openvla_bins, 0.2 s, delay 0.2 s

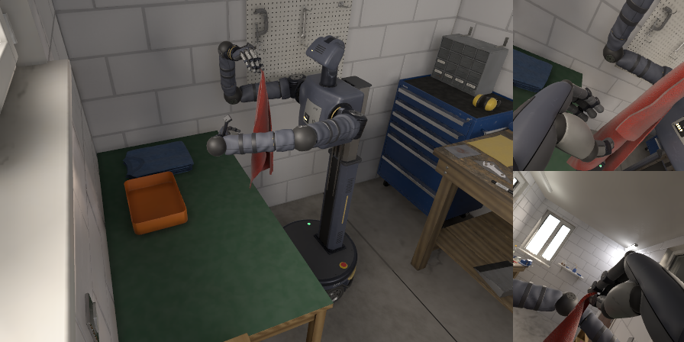R 14 -406 1466, 51 84 -20, 31 -39 -87, 0, tips 15 42 124, 22 52 126, 4 44 124, -13 47 122, -27 49 109. L -63 -149 1520, 72 1 70, 62 46 -64, 41, tips 15 -19 125, 21 -75 126, 4 -74 126, -12 -74 122, -27 -76 109. Base. Camera 1333, 1 -82 -58

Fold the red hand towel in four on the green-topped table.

128 128 128 128 128 128 0 128 128 128 128 128 128 128 128 128 128 128 128 128 128 128 135 127 136 128 135 132 78 128 124 127 128 131 128 128 129 128 128 129 128 128 128 128 128 128 128
